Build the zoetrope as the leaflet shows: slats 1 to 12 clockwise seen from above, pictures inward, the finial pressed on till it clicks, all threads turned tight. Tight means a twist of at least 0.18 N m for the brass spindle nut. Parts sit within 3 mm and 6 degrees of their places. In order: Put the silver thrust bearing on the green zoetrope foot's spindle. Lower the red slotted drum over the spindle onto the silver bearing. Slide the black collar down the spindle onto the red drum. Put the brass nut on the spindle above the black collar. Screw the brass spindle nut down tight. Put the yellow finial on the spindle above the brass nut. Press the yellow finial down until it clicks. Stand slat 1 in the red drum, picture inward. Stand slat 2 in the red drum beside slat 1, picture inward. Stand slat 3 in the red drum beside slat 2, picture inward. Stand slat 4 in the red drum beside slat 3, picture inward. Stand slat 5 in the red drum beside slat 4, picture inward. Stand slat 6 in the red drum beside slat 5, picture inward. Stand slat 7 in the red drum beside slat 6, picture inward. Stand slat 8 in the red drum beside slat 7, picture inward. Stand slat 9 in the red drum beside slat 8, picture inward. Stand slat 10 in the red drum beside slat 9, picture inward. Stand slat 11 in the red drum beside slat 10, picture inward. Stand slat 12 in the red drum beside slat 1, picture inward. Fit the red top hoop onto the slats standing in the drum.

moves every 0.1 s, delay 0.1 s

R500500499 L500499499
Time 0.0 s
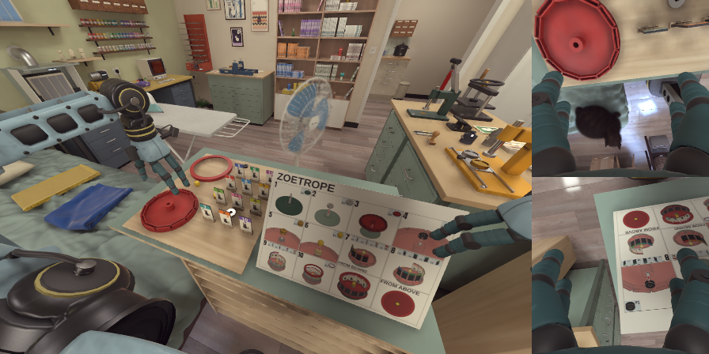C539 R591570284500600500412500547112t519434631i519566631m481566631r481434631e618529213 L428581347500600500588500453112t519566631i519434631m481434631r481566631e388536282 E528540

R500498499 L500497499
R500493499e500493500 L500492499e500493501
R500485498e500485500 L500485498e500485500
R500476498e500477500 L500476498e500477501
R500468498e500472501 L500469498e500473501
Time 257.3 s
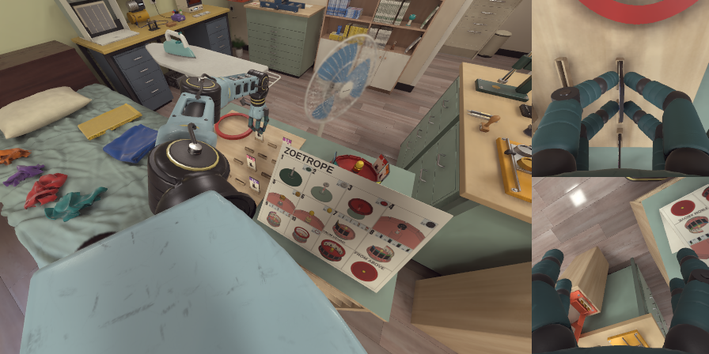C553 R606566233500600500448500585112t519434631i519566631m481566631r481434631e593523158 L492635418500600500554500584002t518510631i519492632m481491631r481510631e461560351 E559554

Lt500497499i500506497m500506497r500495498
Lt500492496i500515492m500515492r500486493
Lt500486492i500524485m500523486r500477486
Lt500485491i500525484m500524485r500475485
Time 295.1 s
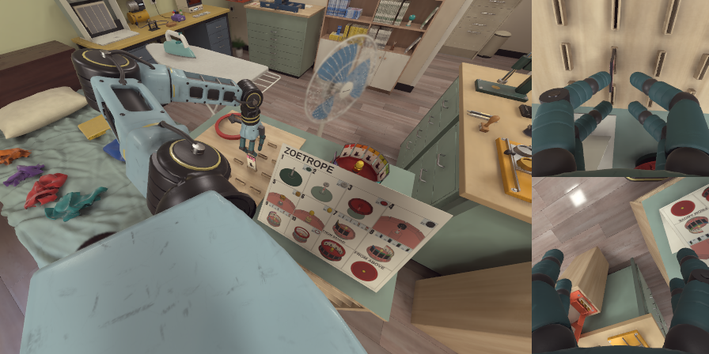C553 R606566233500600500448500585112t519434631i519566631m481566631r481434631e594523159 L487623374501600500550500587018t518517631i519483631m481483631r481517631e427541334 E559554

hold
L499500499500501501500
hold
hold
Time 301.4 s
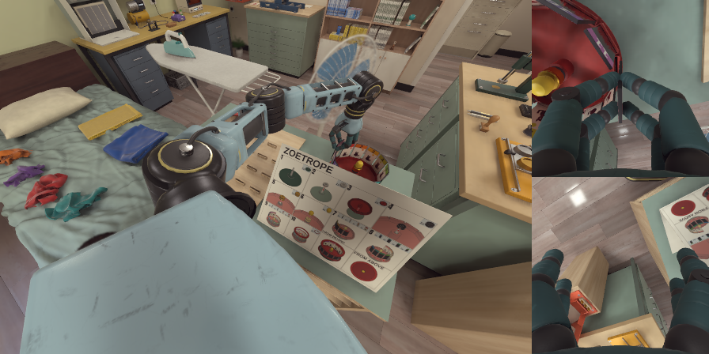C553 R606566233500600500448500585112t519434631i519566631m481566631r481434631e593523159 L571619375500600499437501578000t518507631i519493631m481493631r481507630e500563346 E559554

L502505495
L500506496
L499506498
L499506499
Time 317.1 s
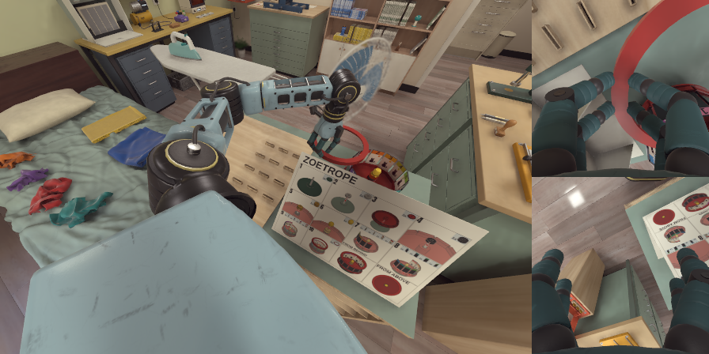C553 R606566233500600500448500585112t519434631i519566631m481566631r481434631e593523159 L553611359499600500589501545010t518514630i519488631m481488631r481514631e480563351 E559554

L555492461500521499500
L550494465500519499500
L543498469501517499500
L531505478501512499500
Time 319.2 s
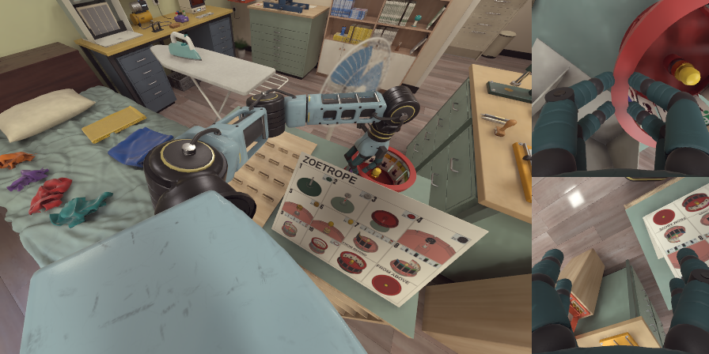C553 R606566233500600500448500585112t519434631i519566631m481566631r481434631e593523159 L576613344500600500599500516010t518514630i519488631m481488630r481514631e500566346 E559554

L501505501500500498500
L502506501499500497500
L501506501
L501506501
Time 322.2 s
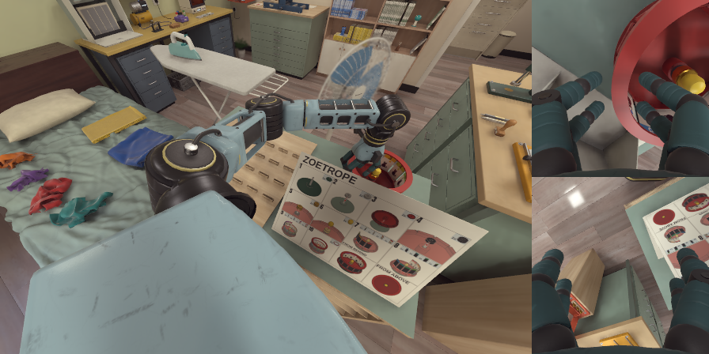C553 R606566233500600500448500585112t519434631i519566631m481566631r481434631e593523159 L577618344503600499599497516038t518527631i519473631m481473631r481527631e499567346 E559554

L479454516
L468457525
L459459533
L455463536
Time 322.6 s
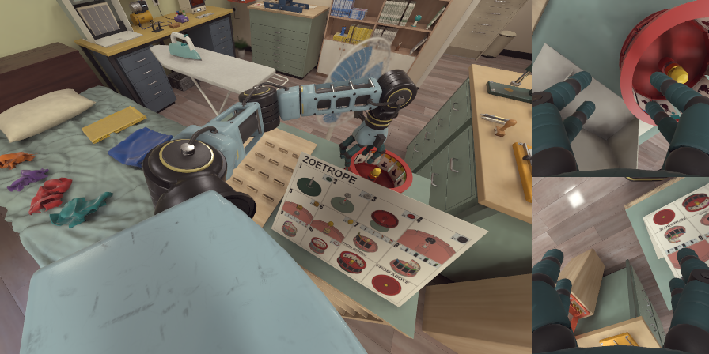C553 R606566233500600500448500585112t519434631i519566631m481566631r481434631e593523159 L571603350503600499599497516059t518538631i519463631m481463631r481538631e492561350 E559554

L461468532
L469476525
L480485515
L489492508
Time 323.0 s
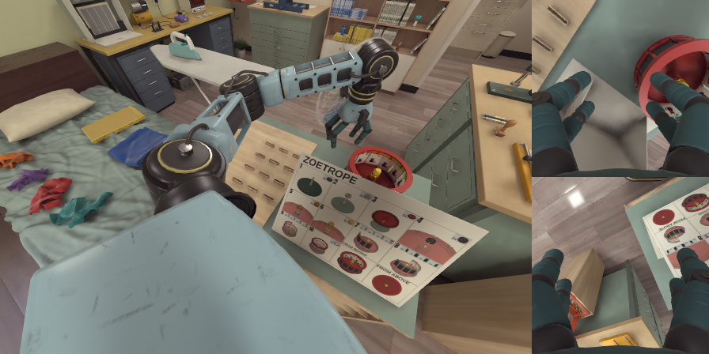C553 R606566233500600500448500585112t519434631i519566631m481566631r481434631e593523158 L561594358504600499599497516059t518538631i519462631m481462631r481538631e485558352 E559554

hold
hold
hold
hold
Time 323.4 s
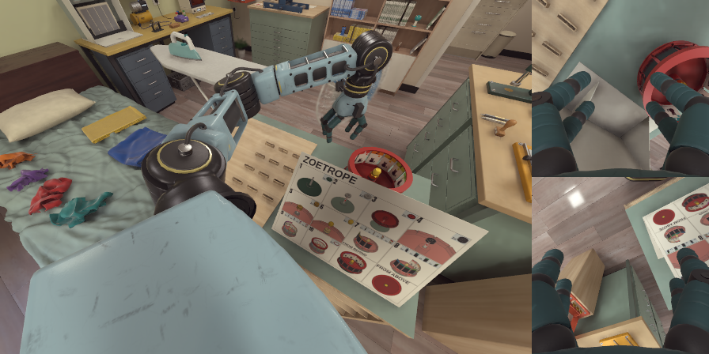C553 R606566233500600500448500585112t519434631i519566631m481566631r481434631e593523159 L558592361503600499599497516059t518538631i519462631m481462631r481538631e483557352 E559554

L499499499
hold
hold
hold
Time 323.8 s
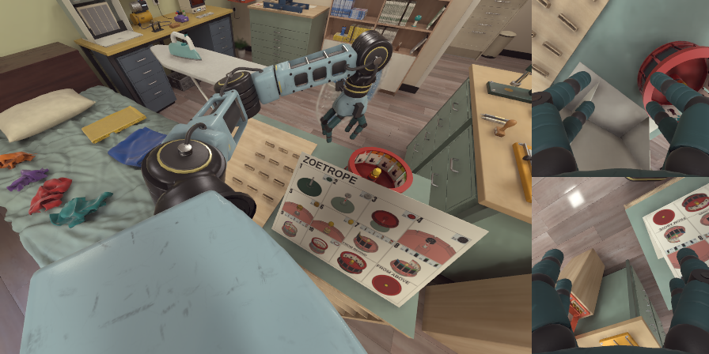C553 R606566233500600500448500585112t519434631i519566631m481566631r481434631e593523159 L558592361503600499599497516059t518538631i519462631m481462631r481538631e483557352 E559554

hold
hold
hold
hold
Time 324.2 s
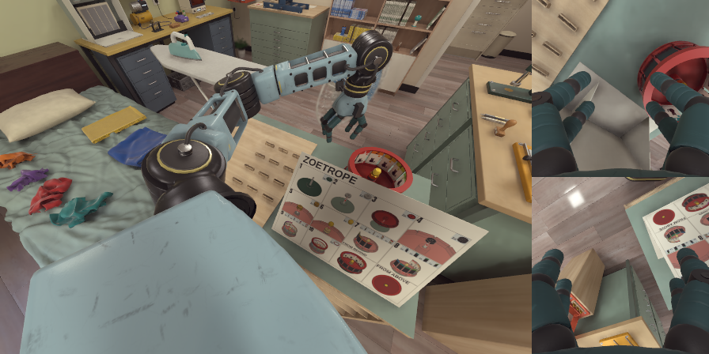C553 R606566233500600500448500585112t519434631i519566631m481566631r481434631e593523159 L558592361503600499599497516059t518538631i519462631m481462631r481538631e483557352 E559554

done
